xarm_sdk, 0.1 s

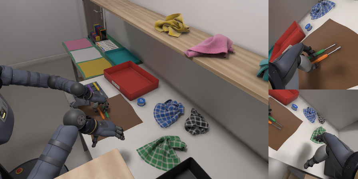R 519 -301 952, 0 0 -100, 100 8 0, 96, tips 15 -12 123, 21 106 124, 4 106 125, -13 107 122, -28 104 102. L 567 -1 829, 0 0 -100, -100 -9 0, 26, tips 16 -26 124, 23 -67 125, 6 -67 126, -10 -41 63, -21 -39 57. Base. Camera 429 -760 1588, 33 71 -62, 91 -42 1
right.set_servo_cartesian([519.4, -300.8, 952.1, -179.8, 0.0, 94.7])
right.set_gripper_position(850)
right.move_thumb(14.9, -12.0, 123.1)
right.move_index(21.1, 105.6, 124.2)
right.move_middle(3.9, 106.3, 125.3)
right.move_ring(-12.5, 106.7, 121.6)
right.move_little(-28.2, 104.3, 102.2)
left.set_servo_cartesian([566.9, -1.4, 828.6, 179.8, 0.2, -84.8])
left.set_gripper_position(230)
left.move_thumb(15.5, -26.2, 124.3)
left.move_index(23.4, -67.1, 125.5)
left.move_middle(6.4, -67.3, 125.8)
left.move_ring(-10.3, -40.6, 63.5)
left.move_little(-21.4, -39.3, 57.2)
base.move(0.0, 0.0, 0.0)

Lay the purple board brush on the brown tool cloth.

right.set_servo_cartesian([519.5, -300.7, 952.1, -179.8, 0.0, 94.7])
left.set_servo_cartesian([567.0, -1.4, 829.0, 179.8, 0.2, -84.8])
left.set_gripper_position(232)
left.move_thumb(15.5, -25.8, 124.3)
left.move_index(23.4, -67.5, 125.5)
left.move_middle(6.3, -67.8, 125.8)
left.move_ring(-10.4, -40.5, 65.3)
left.move_little(-21.0, -39.3, 58.7)
